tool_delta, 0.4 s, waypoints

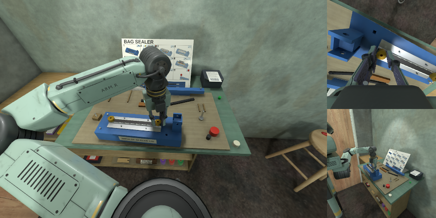R -23 407 321, 0 100 0, -94 0 -34, 25. Base. Camera 520, 0 73 69, 100 0 0

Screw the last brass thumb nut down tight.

R499500500500500604495 B500500500
